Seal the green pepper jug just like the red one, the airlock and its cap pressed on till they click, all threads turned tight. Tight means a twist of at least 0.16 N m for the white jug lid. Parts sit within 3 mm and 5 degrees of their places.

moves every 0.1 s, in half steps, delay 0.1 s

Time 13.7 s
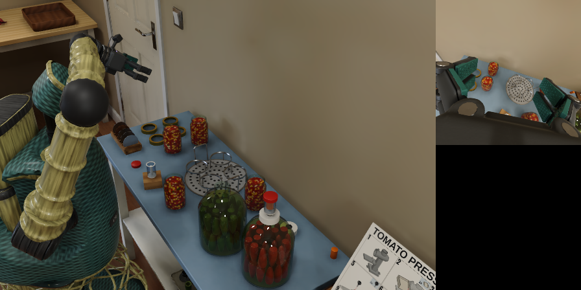C534 R430678640572557540551495414112e419633501

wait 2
R500502500e501494501
Re503486503
Re503478503
Re503474506
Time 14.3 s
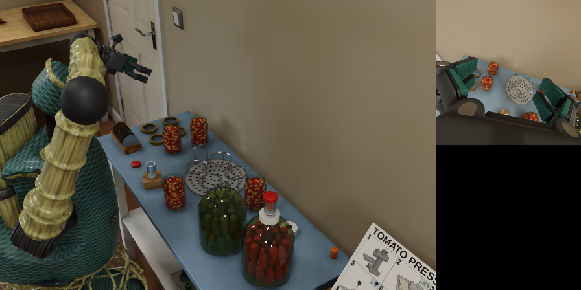C534 R430678640572557540551495414112e420631502

Re504470507
Re504466507
Re506462508
R499502501e507462510
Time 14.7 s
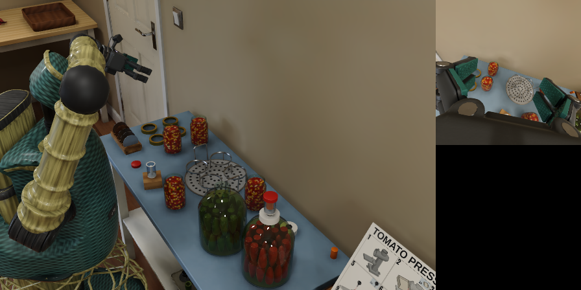C534 R430678640572557540551495414112e421623503

Re506462511
Re505462510
Re505464510
R500498500e506468508
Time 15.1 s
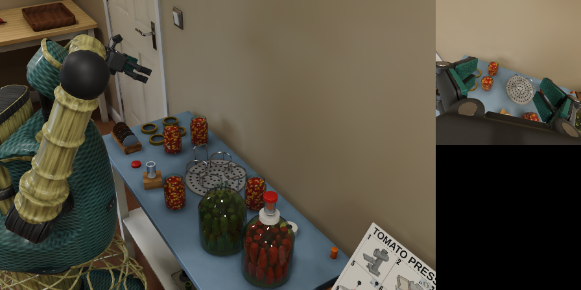C534 R430678640572557540551495414112e422615505

Re506474508
Re504478507
hold
Re500492503
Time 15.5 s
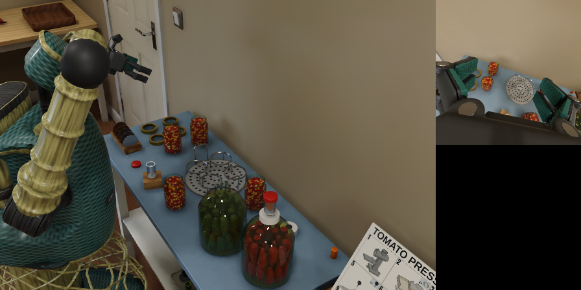C534 R430678640572557540551495414112e423610507

hold
hold
hold
hold
R500496500
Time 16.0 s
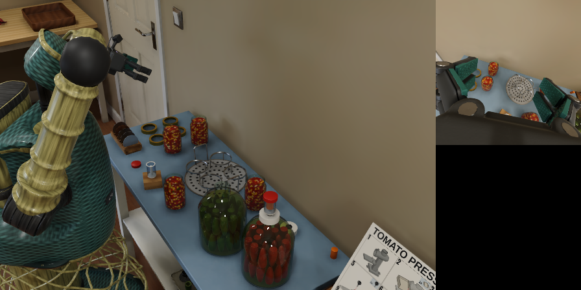C534 R430678640572557540551495414112e423610507

R500490500e500492500
R500482500e501480501
R500472500e501470501
R500464500e500462500
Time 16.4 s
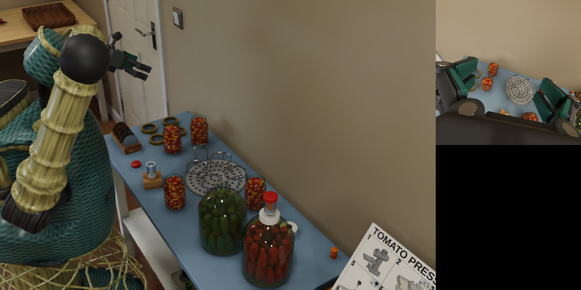C534 R430674640572557540551495414112e423606507

R500454500e499458499
R500446500e497458497
R499452501e499460499
R500460500e500460500
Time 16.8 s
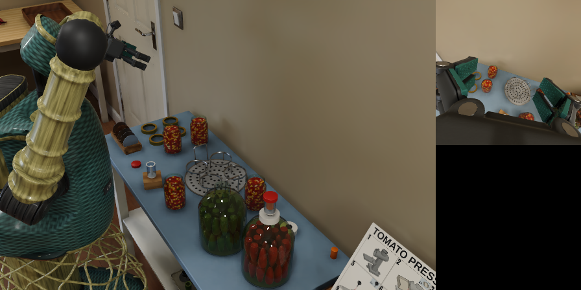C534 R430663640572557540551495414112e422597506

R500460500e500460500
R500458500e500460500
R500460500e500460500
R500460500e500460500
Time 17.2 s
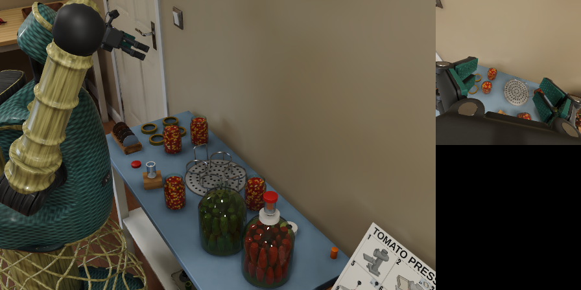C534 R430655640572557540551495414112e422588506

R499462501e500460500
R499460501e500460500
R500460500e500460500
R500458500e500460500
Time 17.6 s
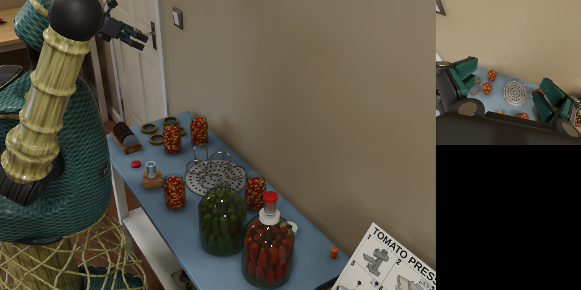C534 R430646640572557540551495414112e422579506

R500462500e500460500
R500462500e500460500
R500462500e500460500
R500458500e500460500
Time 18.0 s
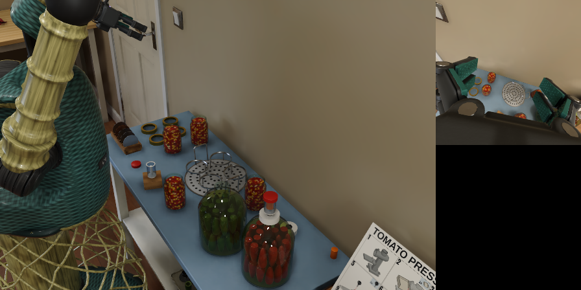C534 R430637640572557540551495414112e422570506

R500458500e500460500
R500460500e501460501
R500460500e500458500
R501460501e499458501
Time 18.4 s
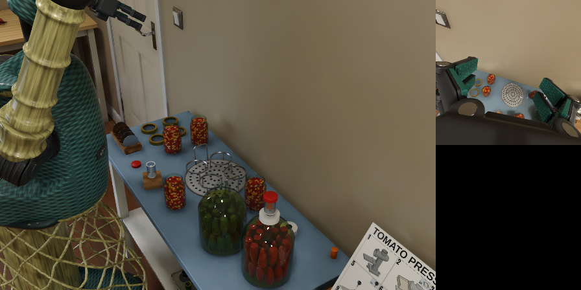C534 R430628640572557540551495414112e422561506

R499468501e502460504
R499478501e503466506
R500488500e500480503
hold
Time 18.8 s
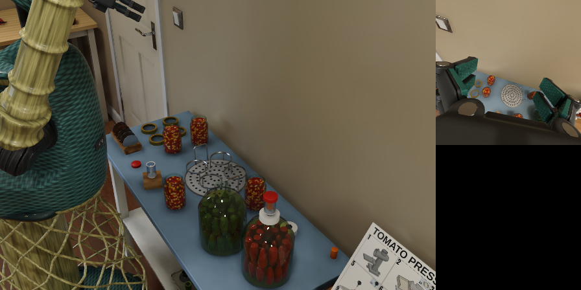C534 R430623640572557540551495414112e423554507

hold
R511512491497496497476
R524532484493490496500
R541554470487482493500
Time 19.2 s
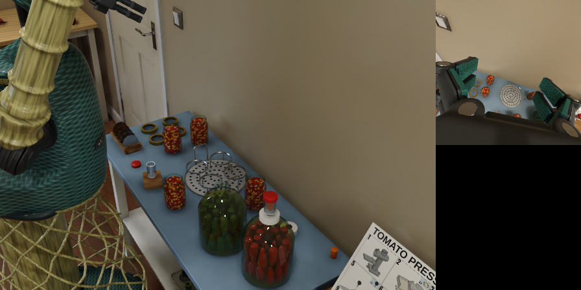C534 R432626638571557541554492416096e425556505

R554572460481474488500
R562582451478468485500
R563588450474464484500
R563588450471464481500
